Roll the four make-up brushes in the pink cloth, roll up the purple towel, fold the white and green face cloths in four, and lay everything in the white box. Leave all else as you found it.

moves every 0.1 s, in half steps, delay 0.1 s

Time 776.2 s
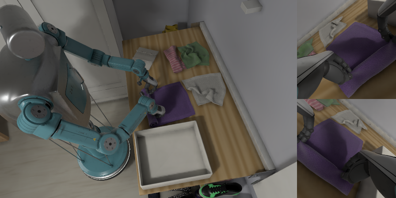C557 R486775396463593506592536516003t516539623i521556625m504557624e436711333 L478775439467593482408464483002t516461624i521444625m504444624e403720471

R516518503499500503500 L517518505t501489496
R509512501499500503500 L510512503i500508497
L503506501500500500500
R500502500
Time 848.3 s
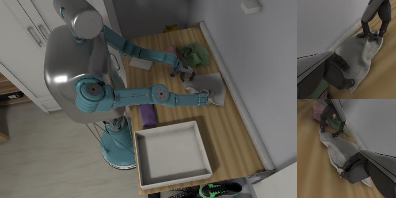C557 R559784423498600506554496584002t516540623i522558625m504556624e492698382 L541781465503600495401502487035t515479624i521428625m504428625e448724489

hold
hold
L501500502
hold
hold
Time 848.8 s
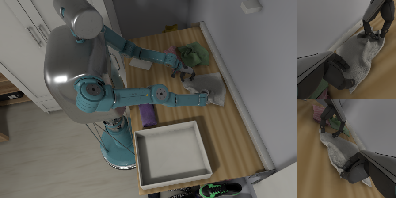C557 R559784423498600506554496584002t516540623i522558625m504556624e492698382 L541781465503600495401502487036t515479624i521428625m504427625e448724489

hold
L499502503500496500500
L496506508500492500500
L494506508500488500500
L496506508500488500500
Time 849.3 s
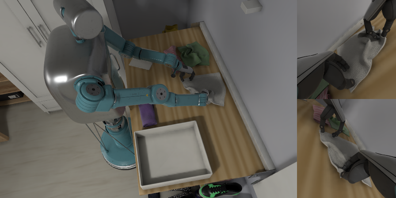C557 R559784423498600506554496584002t516540623i522558625m504556624e492698382 L541782466503600495401502483036t515479624i521428625m504427625e447725489

L498504505
hold
hold
hold
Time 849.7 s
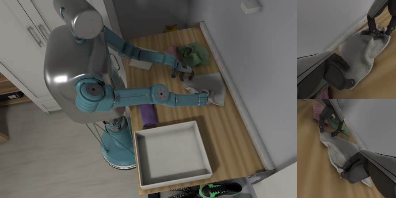C557 R559784423498600506554496584002t516540623i522558625m504556624e492698382 L540782467503600495402502479036t515479624i521428625m504427625e446725488

hold
L502504499
L502506499
L502508499
L500508500
L500508500
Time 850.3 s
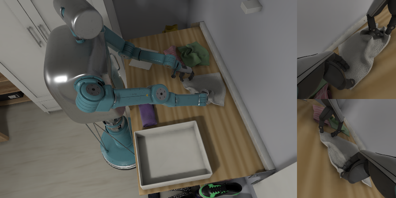C557 R559784423498600506554496584002t516540623i522558625m504556624e492698382 L540783467503600495402502479036t515479624i521428625m504428625e447725488

L500510500t501500500
hold
L500510500
hold
Lt501499501i500499501
hold
Lt501498501
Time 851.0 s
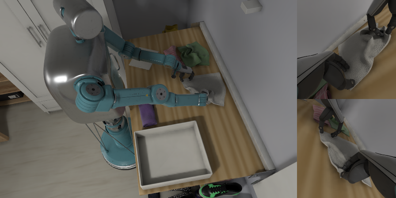C557 R559784423498600506554496584002t516540623i522558625m504556624e492698382 L541783467503600495402502479036t514479625i521428626m504428625e447725488

L497508499i501499500
Lt502498500m500499501
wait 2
Lt501497499i500502500m500502500
L500508500499500498500i499503500
L502508499i499501500m500501500
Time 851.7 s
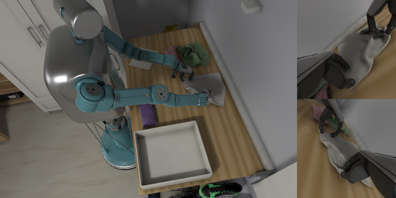C557 R559784423498600506554496584002t516540623i522558625m504556624e492698382 L541783466504600495402503479034t515477624i521428626m504429626e447725488

L502508499501500497500t501491499i499505499m500503499
Lt501484497i500509498m500505499
L500508500t502480495i500512497m500506498
L501508502499500498500t501484495i500510497m500506498
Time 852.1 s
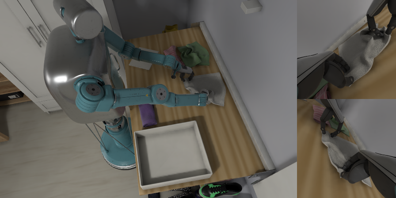C557 R559784423498600506554496584002t516540623i522558625m504556624e492698382 L541784466505600496402504479010t516461621i521439623m504434624e446725487

Lt501490497i500507498m500505499
Li500505499m500504500
L502506499t500495499
L502508499m500503500
